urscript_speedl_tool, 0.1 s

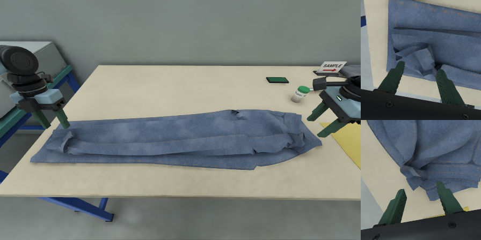R 429 338 281, -2 100 1, 11 -1 99, 54. L -427 370 312, 0 98 -21, 100 0 0, 57. Base. Head 0 48. Camera 460, 0 74 67, 100 0 0

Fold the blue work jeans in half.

speedl(in_tool([0.000, 0.009, 0.003, 0.04, -0.06, -0.17]), a=5) # right
rq_move(129) # right
speedl(in_tool([0.011, 0.003, -0.003, 0.00, -0.08, 0.00]), a=5) # left
rq_move(123) # left
set_base([0.000, 0.000, 0.00])
set_head([0.00, 0.00])
